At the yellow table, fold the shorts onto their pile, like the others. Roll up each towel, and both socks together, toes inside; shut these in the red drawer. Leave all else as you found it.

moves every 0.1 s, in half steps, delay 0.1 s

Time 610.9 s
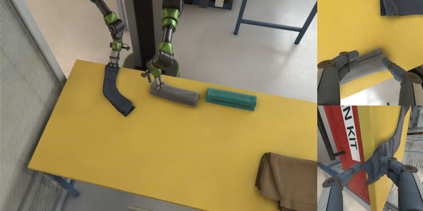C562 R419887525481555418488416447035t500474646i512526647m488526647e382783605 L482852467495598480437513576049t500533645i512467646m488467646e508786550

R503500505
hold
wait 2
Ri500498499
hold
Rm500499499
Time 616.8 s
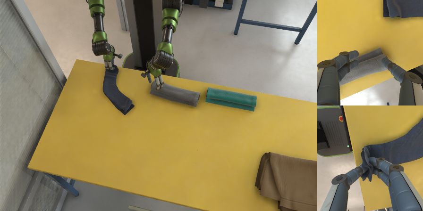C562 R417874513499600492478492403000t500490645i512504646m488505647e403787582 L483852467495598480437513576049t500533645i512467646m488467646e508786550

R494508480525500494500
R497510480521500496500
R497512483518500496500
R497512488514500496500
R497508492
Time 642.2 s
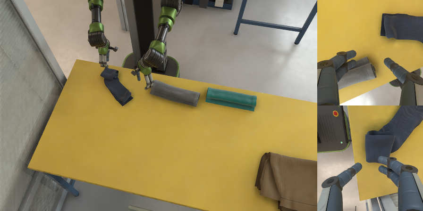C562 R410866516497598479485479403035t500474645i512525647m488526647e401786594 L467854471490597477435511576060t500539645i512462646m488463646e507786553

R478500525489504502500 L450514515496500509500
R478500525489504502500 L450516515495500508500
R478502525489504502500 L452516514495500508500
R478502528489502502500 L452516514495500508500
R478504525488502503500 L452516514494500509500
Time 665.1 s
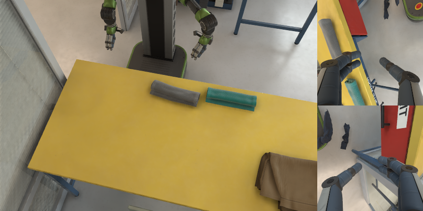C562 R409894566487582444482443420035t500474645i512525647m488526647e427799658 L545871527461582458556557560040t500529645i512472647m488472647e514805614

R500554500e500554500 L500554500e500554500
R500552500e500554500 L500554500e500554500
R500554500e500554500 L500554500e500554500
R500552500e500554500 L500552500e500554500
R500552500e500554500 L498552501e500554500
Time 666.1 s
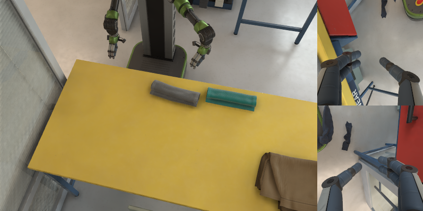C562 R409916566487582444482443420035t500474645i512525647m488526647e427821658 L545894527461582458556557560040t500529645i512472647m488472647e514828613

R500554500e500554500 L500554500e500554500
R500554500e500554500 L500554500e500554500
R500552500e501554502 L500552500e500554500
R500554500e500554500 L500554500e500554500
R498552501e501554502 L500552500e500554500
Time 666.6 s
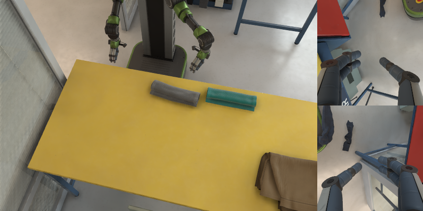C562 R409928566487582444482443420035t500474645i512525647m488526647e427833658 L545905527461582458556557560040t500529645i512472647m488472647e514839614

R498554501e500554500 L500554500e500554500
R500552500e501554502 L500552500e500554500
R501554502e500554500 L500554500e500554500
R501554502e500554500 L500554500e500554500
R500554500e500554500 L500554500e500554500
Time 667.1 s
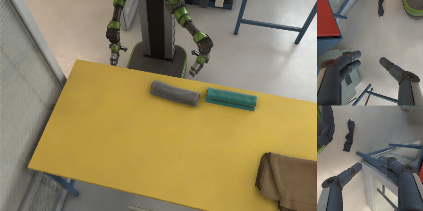C562 R409939566487582444482443420035t500474645i512525647m488526647e427844658 L545917527461582458556557560040t500529645i512472647m488472647e514850613

R500554500e500554500 L498554501e500554500
R500552500e500554500 L498552501e500554500
R500552500e500554500 L498552501e500554500
R500552500e500554500 L501552502e500554500
R500554500e500554500 L501554502e500554500
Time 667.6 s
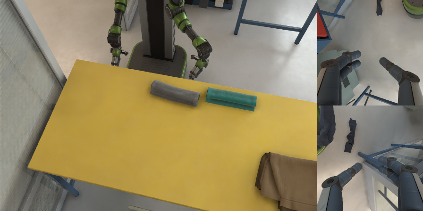C562 R409950566487582444482443420035t500474645i512525647m488526647e427855658 L545928527461582458556557560040t500529645i512472647m488472647e514862614

R500556500e500554500 L501554502e500554500
R500554500e500554500 L500554500e500554500
R500552500e500554500 L500552500e500554500
R500550500e501552502 L500550500e500554500
R501546502e500552504 L500546500e500554500
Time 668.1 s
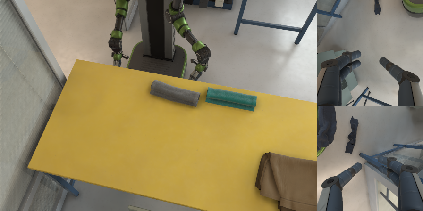C562 R409961566487582444482443420035t500474645i512525647m488526647e427866658 L545939527461582458556557560040t500529645i512472647m488472647e514873614

R501538502e501548506 L500538500e500550500
R500530500e500538504 L500530500e500540500
R500520500e501526502 L500520500e500526500
R500512500 L500512500
hold
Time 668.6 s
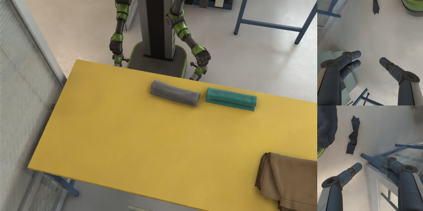C562 R409969566487582444482443420035t500474645i512525647m488526647e427875659 L545947527461582458556557560040t500529645i512472647m488472647e514882614

R500504500
hold
L500502500
hold
hold
L500502500
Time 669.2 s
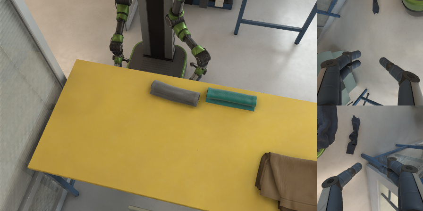C562 R409970566487582444482443420035t500474645i512525647m488526647e427876659 L545948527461582458556557560040t500529645i512472647m488472647e514883614

R500510500e500512500 L500510500e500512500
R500526500e500528500 L500526500e500528500
R500546500e502544499 L500546500e500544500
R500560500e501554497 L500560500e500552500
R500564500e500556496 L500564500e500554500
R500560500e501556497 L500560500e500554500
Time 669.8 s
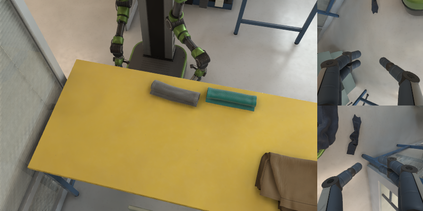C562 R409976566487582444482443420035t500474645i512525647m488526647e427882659 L545954527461582458556557560040t500529645i512472647m488472647e514889614

R500558500e500554500 L500558500e500554500
R498554501e500554500 L501554502e500554500
R498546501e502552503 L501544502e498554501
R500528500e501540506 L500528500e498542501
hold
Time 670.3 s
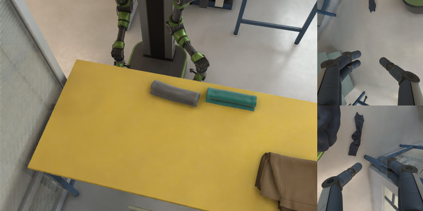C562 R409988566487582444482443420035t500474645i512525647m488526647e427893658 L545966527461582458556557560040t500529645i512472647m488472647e514900614

hold
hold
hold
R500504496499502498500t500497500i500503500m500502500
R499506491499506498500
R500508486498510497500m500502500
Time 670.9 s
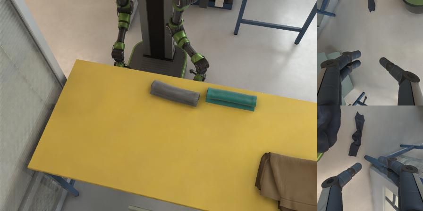C562 R409990565487582444481442420037t500472645i512526647m488526647e427896659 L545968527461582458556557560040t500529645i512472647m488472647e514903614

R500510481497514495500
R501514476496518493500
R500516469496520493500
R501518464495524492500
R502520461495528492500
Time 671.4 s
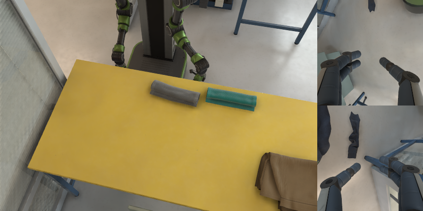C562 R409993560484581444470441425040t500471645i512528647m488528647e426898655 L545968527461582458556557560040t500529645i512472647m488472647e514903614

R501522457495532489500
R502524454496534486500
R502522451496534486500
R505522452496536486500
R506522454498536485500
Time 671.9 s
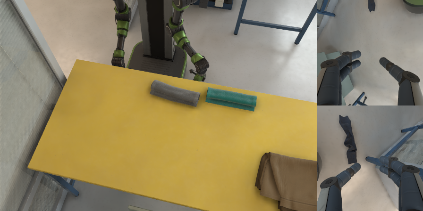C562 R409997551478581446448443436040t500471645i512528647m488528647e423902647 L545968527461582458556557560040t500529645i512472647m488472647e514903614

R507522455498536485500
R508520457499536484500
R509520459499536484500
R511520458501536483500
R511518458501536483500
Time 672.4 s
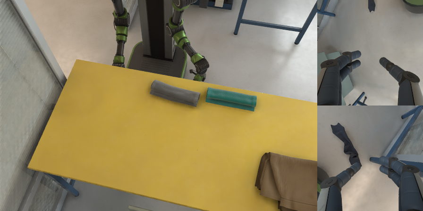C562 R411999541472584453426450455040t500471645i512528647m488528647e421905635 L545968527461582458556557560040t500529645i512472647m488472647e514903614

R514518458501538483500
R515516460503538482500
R518516461503538482500
R519514462504536481500
R522514463505536482500
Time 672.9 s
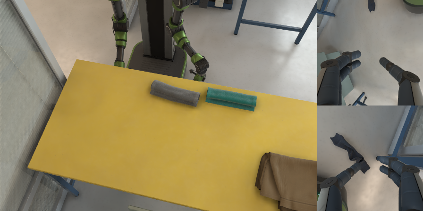C562 R414999534471588461412460475040t500471645i512528647m488528647e420906626 L545968527461582458556557560040t500529645i512472647m488472647e514903614

R523512465507536481500
R524510463507536481500
R527508464506536480500
R530506465506536480500
R530504465509536480500
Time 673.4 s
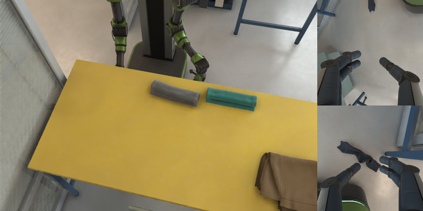C562 R419999526475593473404473498040t500471645i512528647m488528647e419907615 L545968527461582458556557560040t500529645i512472647m488472647e514903614

R533504465511536479500
R534502467511536479500
R536500468511536479500
R538498467511536479500 L499498503
R538496467511534479500
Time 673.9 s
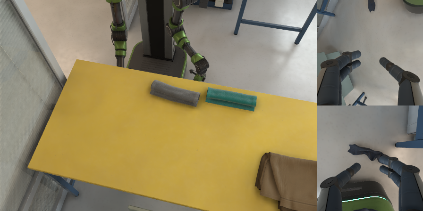C562 R428999519484598487404488524040t500471645i512528647m488528647e419906603 L545968527461582458556557560040t500529645i512472647m488472647e514903614

R536496470511532479500
R532494473510530482500
R530494476509526485500
R528492480508522486500
R524492482507518489500
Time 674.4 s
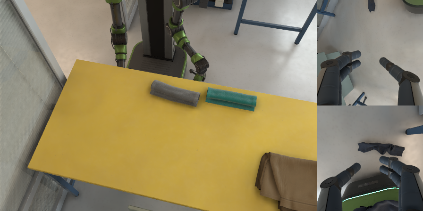C562 R434999514494600496409496542040t500471645i512528647m488528647e420904596 L545968527461582458556557560040t500529645i512472647m488472647e514903614

R520494487505514490500
R514494489505510492500
R508498495
R503498498501504497500
hold
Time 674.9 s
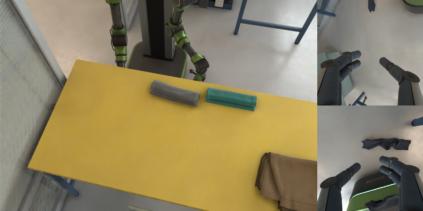C562 R438999512500600501413500550040t500471645i512528647m488528647e420903591 L545968527461582458556557560040t500529645i512472647m488472647e514903614

hold
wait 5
R497500499 L500502500
R497508499e501508497 L500508500e500508500
R500518500e501518497 L500518500e500520500
R500530500e500532500 L501530502e500532500
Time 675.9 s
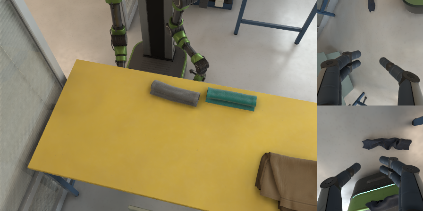C562 R438999511500600500414500551040t500471645i512528647m488528647e420904591 L545969527461582458556557560040t500529645i512472647m488472647e514904614

R500542500e500542500 L501542502e500544500
R500554500e500550496 L501554502e500550500
R500564500e501552490 L500564500e502554499
R501564502e501552490 L500564500e502556499
R501558502e500552496 L498558501e500554500
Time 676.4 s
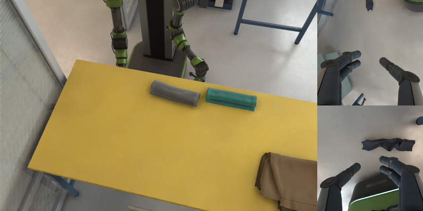C562 R438999511500600500414500551040t500471645i512528647m488528647e420914590 L545979527461582458556557560040t500529645i512472647m488472647e514914614

R499554503e500552500 L499554503e500554500
R498552501e500552500 L499552503e500554500
R498550501e500554500 L501550502e500554500
R500552500e500554500 L500552500e500554500
R500550500e501554502 L500550500e500554500
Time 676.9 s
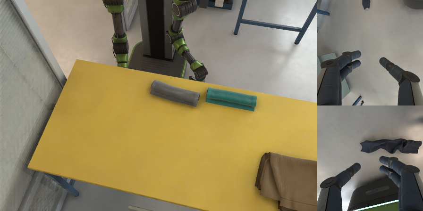C562 R438999511500600500414500550040t500471645i512528647m488528647e420923590 L545990527461582458556557560040t500529645i512472647m488472647e514923614

R501552502e502554499 L500552500e500554500
R500550500e500554500 L500550500e500554500
R500554500e502554499 L500552500e500554500
R500554500e501554497 L498554501e500554500
R500552500e500554500 L498552501e500554500
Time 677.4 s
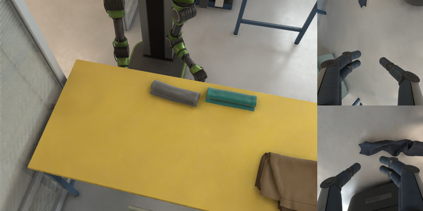C562 R438999511500600500414500550040t500471645i512528647m488528647e420934590 L545999527461582458556557560040t500529645i512472647m488472647e514935614

R500550500e500554500 L499552503e500554500
R500550500e501554502 L501552502e500554500
R501554502e500554500 L501554502e500554500
R501552502e500554500 L500552500e500554500
R500552500e500554500 L500550500e500554500
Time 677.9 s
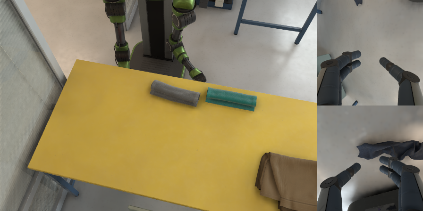C562 R438999511500600500414500550040t500471645i512528647m488528647e420948590 L545999527461582458556557560040t500529645i512472647m488472647e514948614

R500552500e500554500 L500552500e500554500
R498552501e500554500 L500552500e500554500
R498550501e501554502 L500550500e500554500
R500544500e500556507 L500544500e500554500
R500534500e499550510 L500534500e498546501
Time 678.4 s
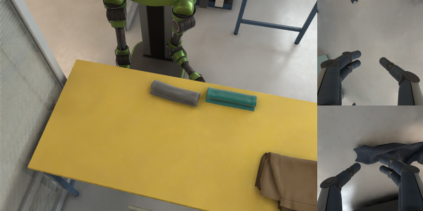C562 R438999511500600500414500550040t500471645i512528647m488528647e420959590 L545999527461582458556557560040t500529645i512472647m488472647e514959614

R500520500e500534507 L500520500e498532501
R500508500
hold
hold
R502508499t500503500i500497500m500497500
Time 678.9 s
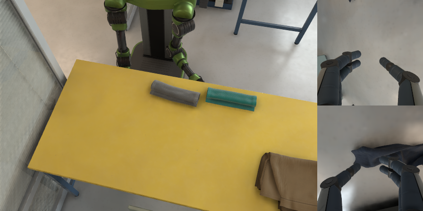C562 R438999512500600500414500550040t500471645i512528647m488528647e420963591 L545999527461582458556557560040t500529645i512472647m488472647e514963614

R505514497m500498500
R507522496t500508499i500494499m500494499
R507528496t500502500i500498500m500498500
R507532496498498501500t500499500i500500501m500499500
R505532497i500501500m500501500 L499500503
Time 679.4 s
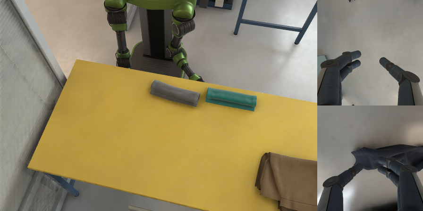C562 R439999511500600500414500550031t500476645i512524646m488524646e420962588 L545999527461582458556557560040t500529645i512472647m488472647e514963614

R504532500m500501500
R502530499
R502528499 L500500500
R500524500
hold
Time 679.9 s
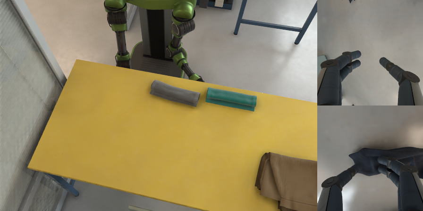C562 R439999510500600500413500550034t500473645i512525646m488525646e421958577 L545999527461582458556557560040t500529645i512472647m488472647e513963614

R499506503
hold
hold
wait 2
R500500500
R500502500
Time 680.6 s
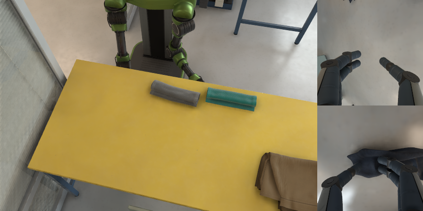C562 R439999511500600500413500550034t500473645i512525646m488525646e421956572 L545999527461582458556557560040t500529645i512472647m488472647e514963614

hold
R498502501501500502500
hold
R498500501
hold
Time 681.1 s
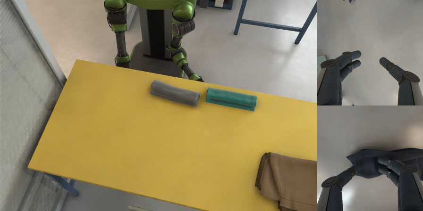C562 R439999511499600500413499550034t500473645i512525646m488525646e422953568 L545999527461582458556557560040t500529645i512472647m488472647e514963614

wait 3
Rt500503500i500497500m500496500
Rt500504500i500496500
R499500503i500496500m500496500
Rt500504500i500496500m500496500
Rt500504500i500496500m500496500
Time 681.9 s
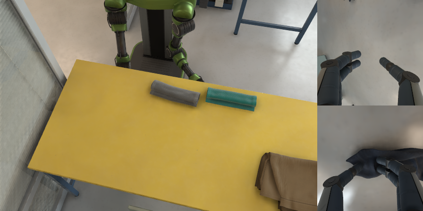C562 R439999511499600500413499550027t500477645i512521646m488521646e422953568 L545999527461582458556557560040t500529645i512472647m488472647e514963614

Rt500504500i500496500m500496500
Rt500504500i500496500m500495500
Rt500504500i500496500
Rt500504500i500496500m500495500
Rt500504500i500496500m500495500
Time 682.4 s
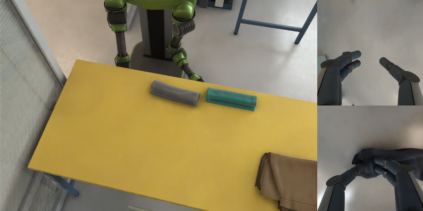C562 R439999511499600500413499550016t500482645i512516646m488516647e422953568 L545999527461582458556557560040t500529645i512472647m488472647e514963614

Rt500504500i500495500m500495500
Rt500504500i500495500m500495500
Rt500504500i500495500m500495500
Rt500504500i500495500m500494500
Rt500505500i500495500m500494500
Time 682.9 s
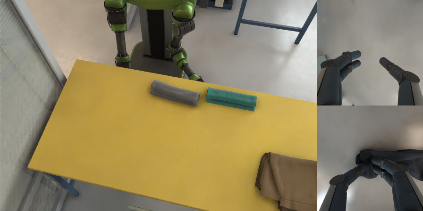C562 R439999511499600500413499550006t500488645i512510647m488511647e422953568 L545999527461582458556557560040t500529645i512472647m488472647e514963614

Rt500505500i500495500m500494499
Rt500505500i500494500m500498499
Rt500506499i500494499
Rt500502499i500497499m500498499
Rt500508497i500493497m500492498
Rt500513493i500488494m500488495
Rt500518491i500485493m500485494
hold
Rm500486494
hold
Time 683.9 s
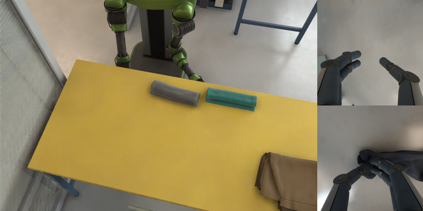C562 R439999511499600500413499550000t500492646i512506647m488507647e422953567 L545999527461582458556557560040t500529645i512472647m488472647e514963614

hold
R501498502e500490488 L500496500
R501490502e500484488 L500490500e500490500
R501478502e500474493 L500478500e500480500
R500464500e499464498 L500466500e500466500
R500452500e499454498 L501452502e500454500
R498440501e499444494 L501442502e500448500
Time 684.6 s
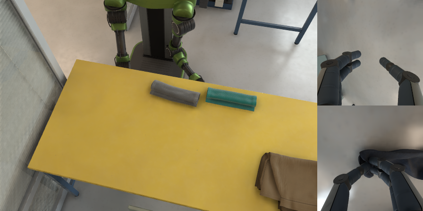C562 R439999511499600500413499550000t500493645i512506647m488506647e422949566 L545999527461582458556557560040t500529645i512472647m488472647e514960614

R499430503e502386421 L500432500e500444500
R499428503t500516492e503386422 L498432501e500442500
R499428503e498410456 L498434501e500442500
R500436504e501418468 L498440501e500442500
R499438503e500432486 L500442500e500442500
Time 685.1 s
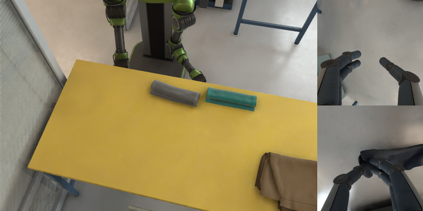C562 R439999511499600501413499549000t500492645i512506647m488506647e422932559 L545999527461582458556557560040t500529645i512472647m488472647e513949614

R499436503e498442501 L500440500e500442500
R499438503e497444502 L501438502e500442500
R499438503e498444501 L501438502e500442500
R499438503e502426480 L501440502e500442500
R501436502e498442501 L500440500e500442500
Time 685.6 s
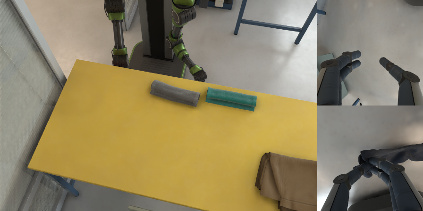C562 R439999511500600501413499550000t500492645i512506647m488506647e422920558 L545999527461582458556557560040t500529645i512472647m488472647e513936614

R501438502e502426480 L500442500e502442499
R501438502e501428483 L500440500e500442500
R499438503e501422476 L500440500e500442500
R499438503e502426480 L500440500e500442500
R499438503e501428483 L498440501e500442500
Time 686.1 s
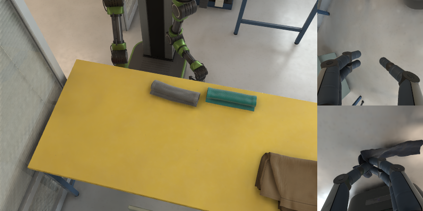C562 R439999511499600501413499550000t500492645i512506647m488506647e422907558 L545987527461582458556557560040t500529645i512472647m488472647e513924614

R499440503e501422476 L498440501e500442500
R499444503e497482556 L499446503e500442500
R500454504e497488563 L501454502e502444499
R499464506e499492550 L501466502e502458499
hold
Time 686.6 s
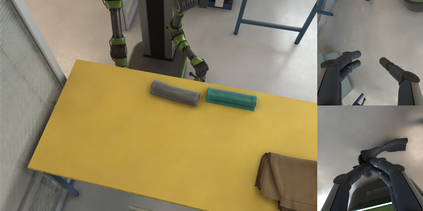C562 R439999511499600501413499550000t500492645i512506647m488506647e422899564 L545975527461582458556557560040t500529645i512472647m488472647e513911614

R500490500 L500490500
hold
hold
hold
hold
